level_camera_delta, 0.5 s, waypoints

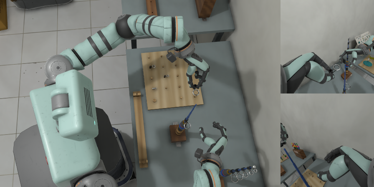R 232 895 201, -28 50 82, 95 1 32, 38, tips 13 14 104, 18 64 105, 4 65 105. L 178 803 323, -7 82 -57, -99 -1 11, 2, tips 13 -28 105, 13 -48 106, 6 -37 56. Base. Camera 1305, 0 94 34, 100 0 0

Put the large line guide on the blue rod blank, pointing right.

R500500500500500500501t500500500i500500500m500500500 L500491456499500500498t500493499i501506497m500500500 B500499500
